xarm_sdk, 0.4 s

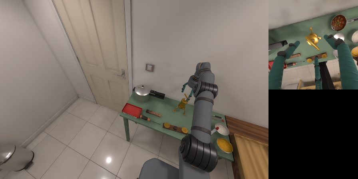R 754 9 246, 8 -3 -100, 49 -87 6, 102. Base. Camera 15 201 923, 64 29 -71, 41 -91 0
arm.set_servo_cartesian([753.9, 8.6, 246.2, 176.4, -3.4, 29.4])
arm.set_gripper_position(676)
base.move(0.0, 0.0, 0.0)

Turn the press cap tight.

arm.set_servo_cartesian([699.5, 7.5, 277.1, 176.5, -2.9, 29.3])
arm.set_gripper_position(749)
base.move(0.0, -0.2, 0.0)
